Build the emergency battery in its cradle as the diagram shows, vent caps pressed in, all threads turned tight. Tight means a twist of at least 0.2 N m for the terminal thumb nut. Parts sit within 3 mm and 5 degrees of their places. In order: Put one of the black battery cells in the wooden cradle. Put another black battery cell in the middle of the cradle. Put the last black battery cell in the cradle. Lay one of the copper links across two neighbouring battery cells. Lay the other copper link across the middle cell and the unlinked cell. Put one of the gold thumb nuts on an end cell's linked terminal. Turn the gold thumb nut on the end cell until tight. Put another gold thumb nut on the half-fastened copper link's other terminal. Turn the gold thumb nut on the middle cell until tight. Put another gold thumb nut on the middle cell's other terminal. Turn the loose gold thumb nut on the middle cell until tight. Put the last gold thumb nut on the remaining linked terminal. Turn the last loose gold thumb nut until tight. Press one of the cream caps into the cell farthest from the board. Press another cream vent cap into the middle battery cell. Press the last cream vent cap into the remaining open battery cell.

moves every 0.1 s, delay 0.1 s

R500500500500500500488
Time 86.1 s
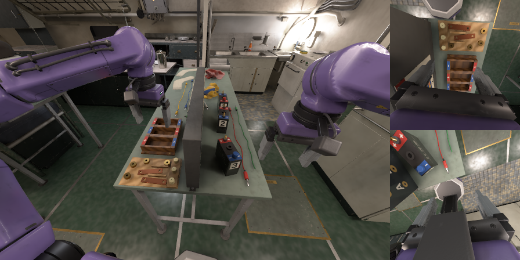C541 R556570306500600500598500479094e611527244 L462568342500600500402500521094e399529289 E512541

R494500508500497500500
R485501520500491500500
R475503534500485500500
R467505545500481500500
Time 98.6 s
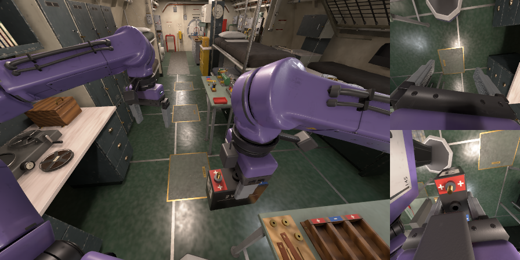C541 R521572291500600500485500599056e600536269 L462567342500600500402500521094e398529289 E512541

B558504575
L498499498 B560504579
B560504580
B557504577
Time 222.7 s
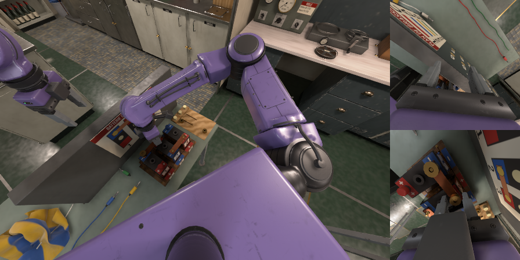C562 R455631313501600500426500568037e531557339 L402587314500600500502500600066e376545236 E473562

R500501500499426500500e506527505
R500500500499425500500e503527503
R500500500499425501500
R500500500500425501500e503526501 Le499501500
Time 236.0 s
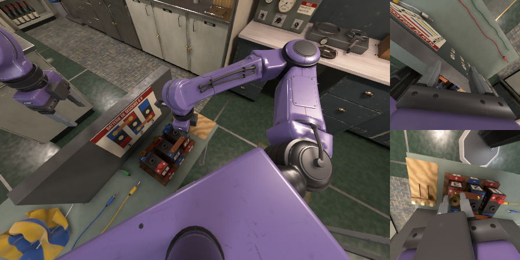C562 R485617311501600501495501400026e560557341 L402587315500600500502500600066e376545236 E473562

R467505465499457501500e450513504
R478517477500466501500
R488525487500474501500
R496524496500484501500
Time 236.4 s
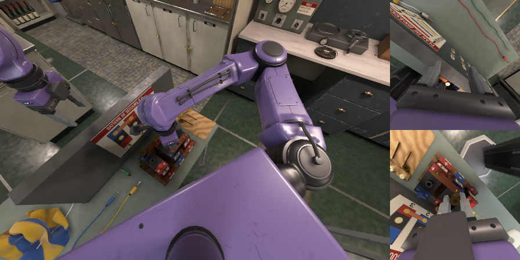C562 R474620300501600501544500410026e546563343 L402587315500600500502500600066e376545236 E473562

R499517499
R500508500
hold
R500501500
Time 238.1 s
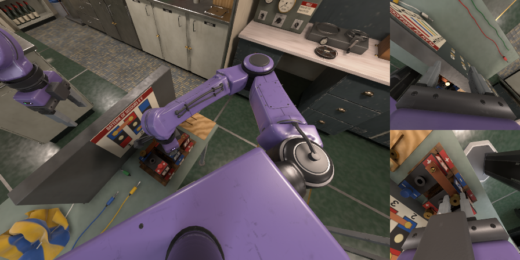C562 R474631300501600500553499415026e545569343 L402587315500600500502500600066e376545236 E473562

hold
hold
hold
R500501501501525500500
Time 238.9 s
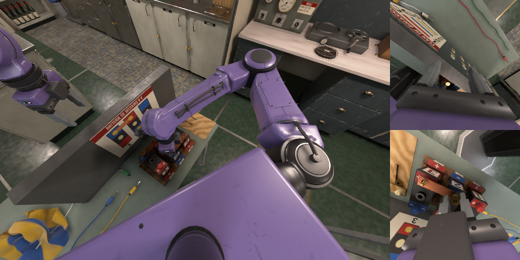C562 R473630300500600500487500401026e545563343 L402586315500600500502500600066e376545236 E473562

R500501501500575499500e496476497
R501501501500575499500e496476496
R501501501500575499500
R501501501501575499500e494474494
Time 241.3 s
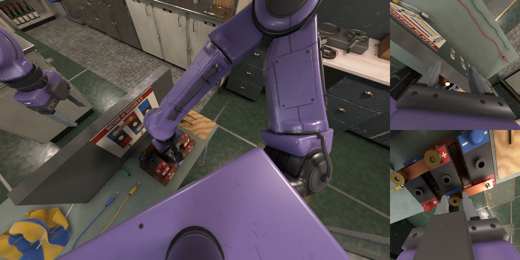C562 R474631300500600500565500576036e534524325 L402587314500600500502500600066e376545236 E473562

R500500499500428500500e512531523
R500500500500428500500
R500501500500428501500e510530518
R500501500500428500500
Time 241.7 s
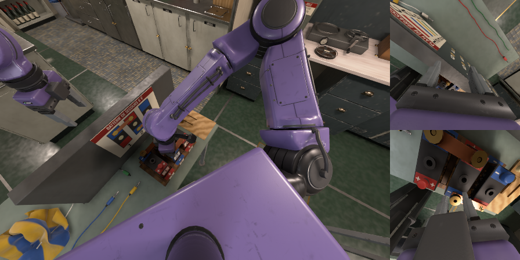C562 R474631300501600500484500599036e538534333 L402587315500600500502500600066e376545236 E473562

R500500500500428500500e508529514
R500500500500428500500
R500500500500428501500e508529511
R500500500499428501500
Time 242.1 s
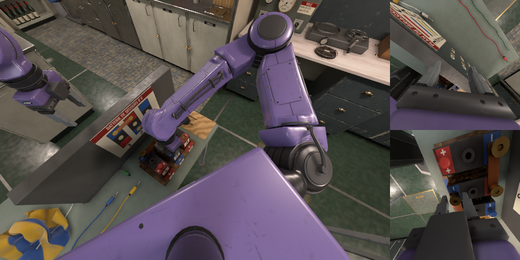C562 R474631300501600500409501541036e541546339 L402587315500600500502500600066e376545236 E473562

R500500500500428500500e506527509
R500500500500429500500
R500500500500429500500e504525506
R500500500499428500500
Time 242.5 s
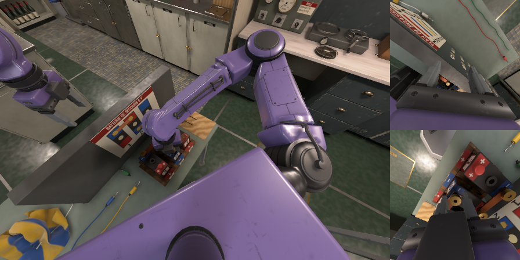C562 R474631300501600500405501468036e543553341 L402587315500600500502500600066e376545236 E473562

R500500500499428500500e505526505
R501500500500428501500
R501500500500428501500e505526503
R500500500500428501500
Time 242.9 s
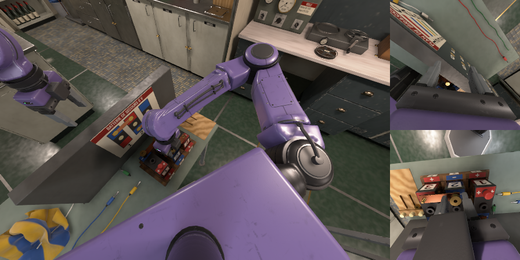C562 R474631300500600500474500404036e545563342 L402587315500600500502500600066e376545236 E473562

R500500500500428500500e501524501
R500500500500428500500
R500501500499432500500e503524500
R500500500499452500500
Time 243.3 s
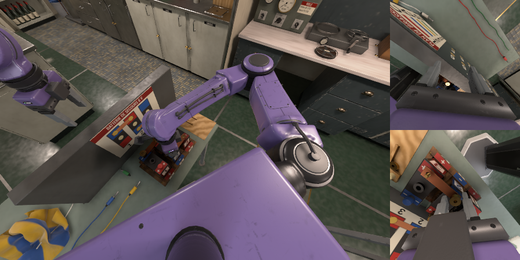C562 R474631300501600500556500417036e546571343 L402587315500600500502500600066e376545236 E473562

R500500500500480500476
R500500500500518500500
R500500499501548500500e499485501
R500500499500567500500
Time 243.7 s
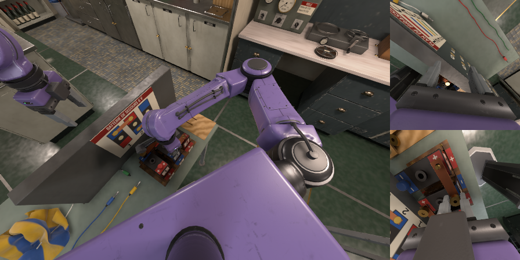C562 R474631300501600500554499416026e545571343 L402587315500600500502500600066e375545236 E473562

R500500500501574500500e499478500
R500500500500575500500
R500500500501575499500e495477498
R500500500501575499500
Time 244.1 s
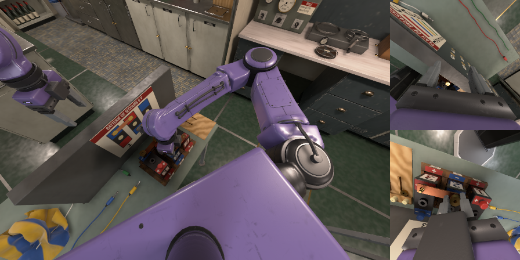C562 R474631300500600500468500405026e545562343 L402587315500600500502500600066e376545236 E473562

R500500500501575499500e495476497
R500500501501575500500
R500500501500574499500e495474494
R500500501500574499500e495475494
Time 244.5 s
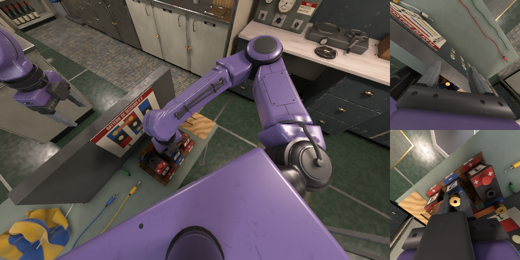C562 R474631300500600500410500456026e544556342 L402587315500600500502500600066e376545236 E473562

R500500501500575499500
R501500501501575499500e493474492
R501500501501575499500
R501500501501574499500e492473489
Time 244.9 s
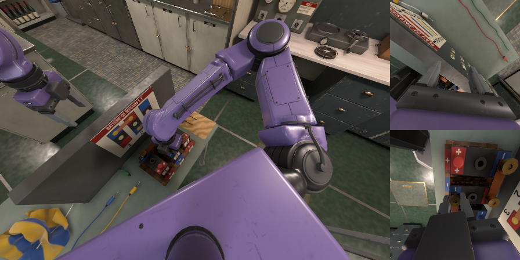C562 R474631300500600500415500553026e542545339 L402587315500600500502500600066e376545236 E473562

R501500501500575499500
R501500501500575499500e491473486
R502500501500575499500
R502500500500574499500e490472482
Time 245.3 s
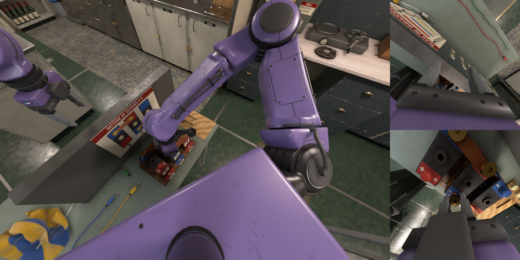C562 R473631300500600500488500599026e539535334 L402587315500600500502500600066e376545236 E473562

R502500500500574499500
R502500500500575499500e488471477
R502500500500575499500
R502500500500575499500e485472472
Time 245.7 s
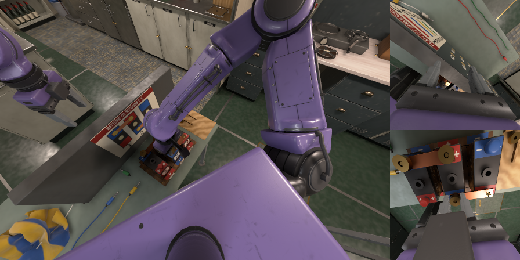C562 R473631300500600500562500578026e536527328 L402587315500600500502500600066e376545236 E473562

R501500500500570499500
R501500500500550499500
hold
hold
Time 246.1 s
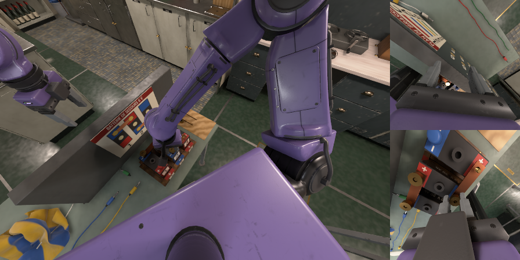C562 R474631300500600500599500513026e531517318 L402587315500600500502500600066e376545236 E473562

hold
hold
R501500499500475500510e505511513
R501500499500450500500e511521524
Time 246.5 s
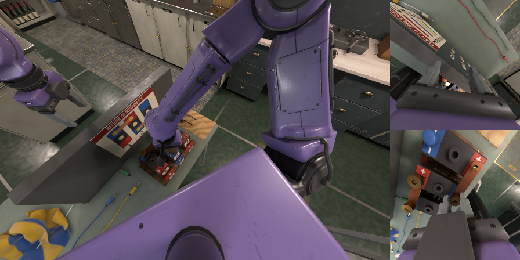C562 R474631300500600500598500518036e531518318 L402587315500600500502500600066e376545236 E473562

R501500499500431500500
R500500501500426500500e514531529
R500500501500426500500
R499500500500425500500e512533525
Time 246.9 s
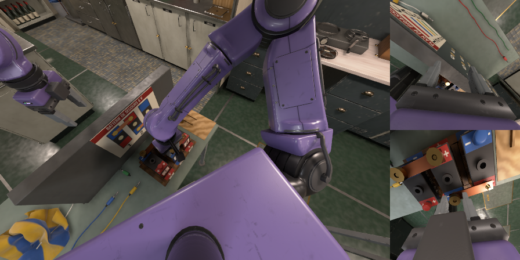C562 R474631300500600500551500586036e536527328 L402587314500600500502500600066e375545236 E473562

R500500500500425500500
R500500500500425500500e510531520
R500500500500426500500
R500501500500426501500e508530515
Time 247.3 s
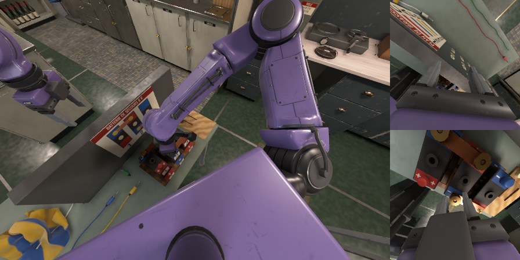C562 R474631300501600500464500593036e539538335 L402587315500600500502500600066e376545236 E473562

R500501500499426501500
R500500500499426500500e508529512
R500500500500425500500
R500500500500425500500e506528509
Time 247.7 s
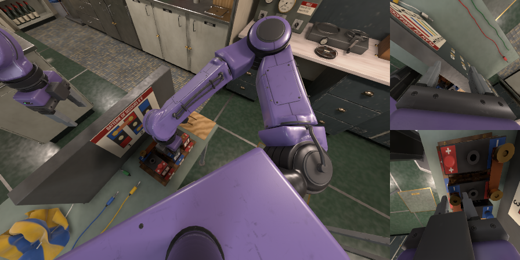C562 R474631300501600499405501531036e542548339 L402587315500600500502500600066e376545236 E473562

R500500500500425501500
R500500500500426501500e505528506
R500500500500426501500
R501500499500426500500e503525504
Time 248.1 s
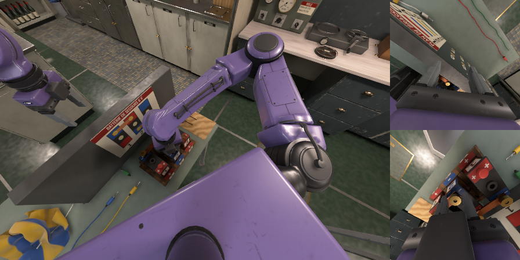C562 R474631300500600500411500454036e543555341 L402587315500600500502500600066e376545236 E473562

R501500500500425500500
R500500499500425500500e504525503
R500500500499425500500
R500500500499426500500e503526502
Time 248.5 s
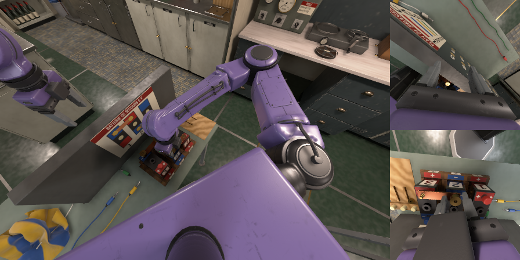C562 R474631300501600500492500400036e545564343 L402586314500600500502500600066e376545236 E473562

R500500500499426500500
R500501500500430501500e504526500
R500501500500450501500
R500500500500478500476
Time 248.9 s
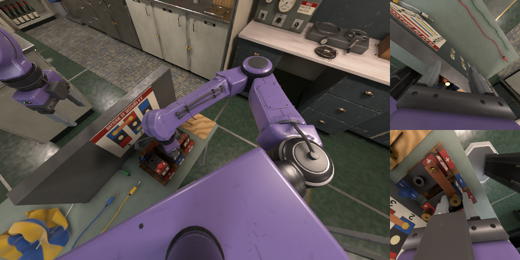C562 R474632300500600500568500426036e546573343 L402587315500600500502500600066e376545236 E473562

R500500500500517500500
R500500500500548500500e499483501
R500500500500568500500e498479500
R500500500500574499500
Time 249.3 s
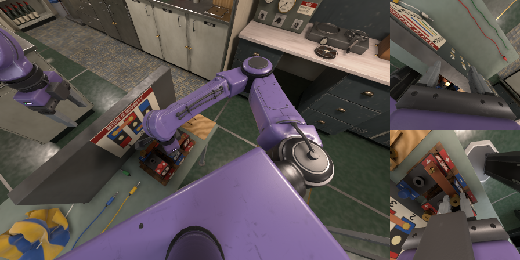C562 R474631300500600500535500406026e545569343 L402587315500600500502500600066e375545236 E473562

R500500500500575499500e497475499
R500500500500575499500e496476498
R500500500500575499500
R500500500501574499500e495476497
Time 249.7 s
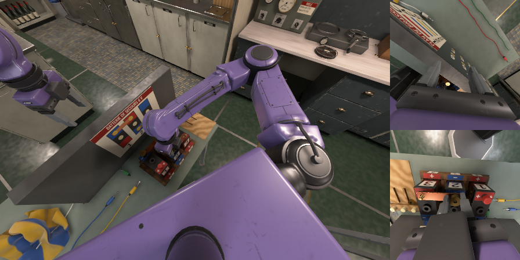C562 R474631300500600500458500409026e545563343 L402587315500600500502500600066e376545236 E473562

R500500501501574499500
R500500501501575499500e494476495
R500500501501575499500
R500500501501575499500e493475493
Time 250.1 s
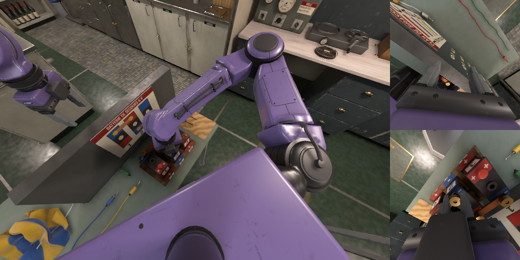C562 R474632300500600500401500488026e543552341 L402587315500600500502500600066e376545236 E473562

R501500501501575499500
R501500501500575499500e494474491
R501500501500574499500e493473489
R501500501500574499500e492474488
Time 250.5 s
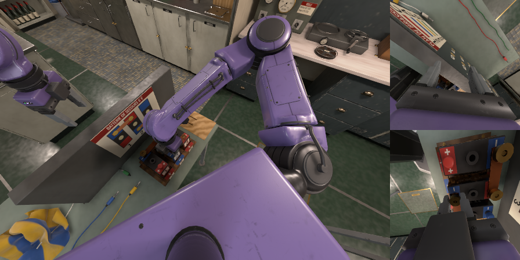C562 R474632300500600500421500562026e541545339 L402587315500600500502500600066e376545236 E473562

R501500501500575499500
R501500500500575499500e490471484
R501500500500575499500e490471482
R501500500500574499500e489472481
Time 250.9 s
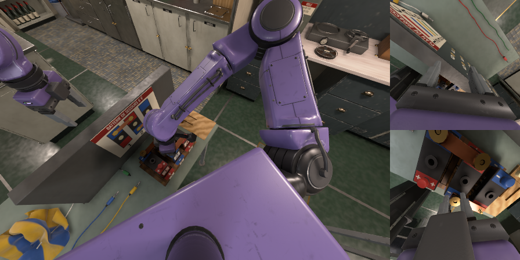C562 R473632300500600500499500600026e539535334 L402587315500600500502500600066e376545236 E473562

R501500500500575499500
R501500500500575499500e486470475
R501500500500575499500
R501500500500570499500e486474472
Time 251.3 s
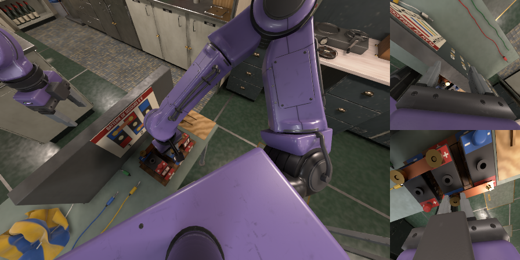C562 R473632300500600499585500553026e533523324 L402587315500600500502500600066e376545236 E473562

R501500500501549499500
R501500500501521499510
R501500500500483500500e504508508
R501500500500452500500e511520522
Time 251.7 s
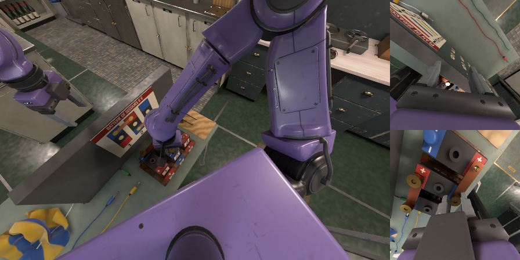C562 R474632300500600500599500515036e531518319 L402587315500600500502500600066e376545236 E473562

R500500500500433500500
R500500500500426500500e513530528
R500500500500425500500
R500500500500425500500e513532525
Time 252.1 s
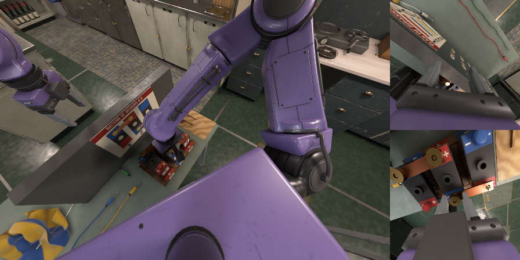C562 R474632300500600500551500586036e536528329 L402587314500600500502500600066e376545236 E473562

R500500500500426500500
R500500500500426500500e510531519
R500500500500426500500
R500500500499425500500e509530515
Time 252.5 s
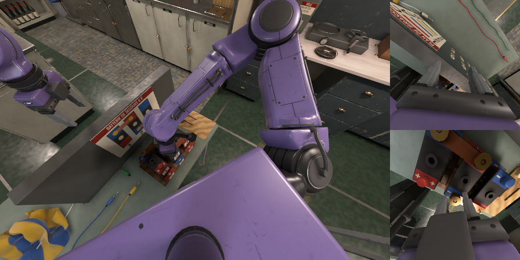C562 R474632300501600500465500594036e539539335 L402587314500600500502500600066e376545236 E473562

R500500500499425501500
R500500500499426501500e508529511
R500500500500426501500e507527509
R500500500500426500500
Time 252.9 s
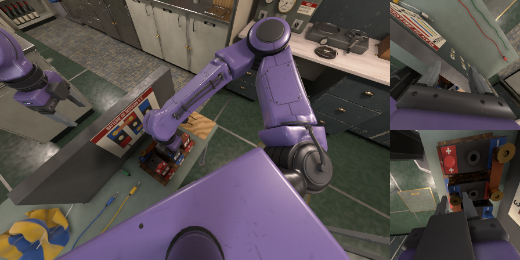C562 R474632300500600499409501541036e542546339 L402587315500600500502500600066e376545236 E473562

R500500500500425500500e504527507
R500500500500425500500
R500500500500425501500e505526505
R500500500500426501500e504526504
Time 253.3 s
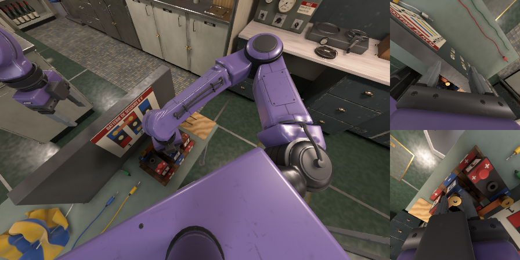C562 R474632300501600500417501444036e544557342 L402587315500600500502500600066e376545236 E473562

R500500500500426501500
R500500500500426500500e504525503
R500501499499425500500
R500500499499429500500e502523501
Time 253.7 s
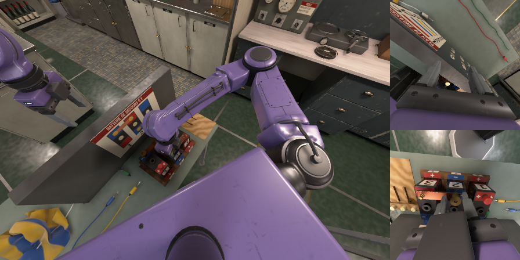C562 R474632300501600500492500400036e545566343 L402587314500600500502500600066e375545236 E473562

R500500500499450500500
R501500500500475500476
hold
hold
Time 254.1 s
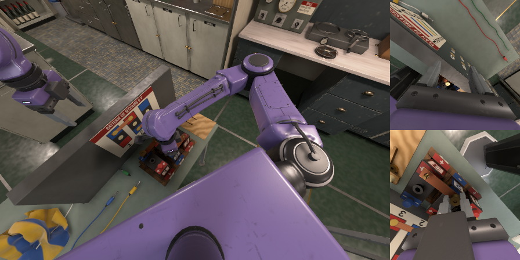C562 R474631300501600500535500406026e545569343 L402586315500600500502500600066e376545236 E473562

R500500500500500500500
hold
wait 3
R500500500500524500500e500495500
R500500500500549500500
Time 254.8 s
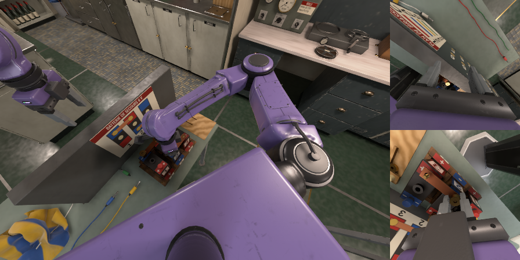C562 R474631300501600500535500406026e545569343 L402586315500600500502500600066e376545236 E473562

R500500500501568500500e497478499
R500500500501573500500
R500500500501573500500e497477498
R500500500500573499500
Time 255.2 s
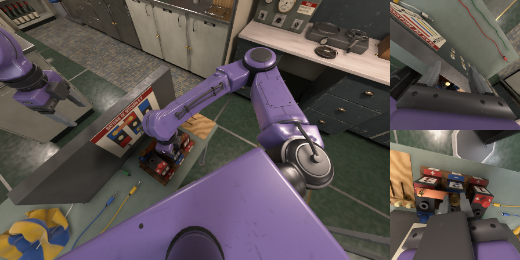C562 R473632300500600500459500409026e544561342 L402587315500600500502500600066e375545236 E473562

R500500500500573499500e495477496
R500500500500574499500e494476495
R501500500501574499500
R501500500501573499500e494476494
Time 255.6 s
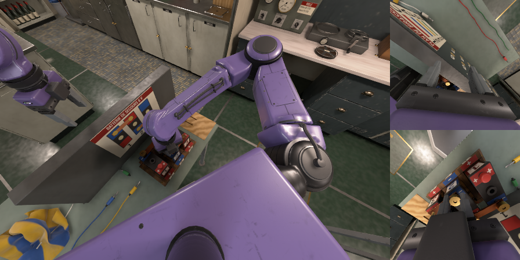C562 R473632300500600499407500463026e543555341 L402587315500600500502500600066e375545236 E473562

R501500500501573499500
R501500500500573499500e494476492
R501500500500573499500
R501500500500573499500e493475489
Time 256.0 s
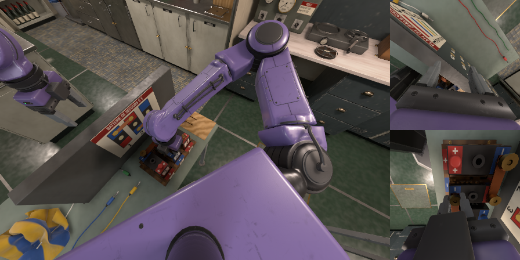C562 R474632300500600500413500548026e542546339 L402587315500600500502500600066e376545236 E473562

R501500500500573499500
R501500500500574499500e491474486
R501500500500574499500
R501500500500569499500e490474484
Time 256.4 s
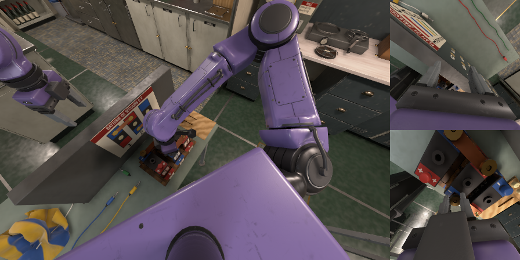C562 R474632300500600500493500600026e538534333 L402587315500600500502500600066e376545236 E473562

R501500500500549500500
R500500500500526500500
hold
hold
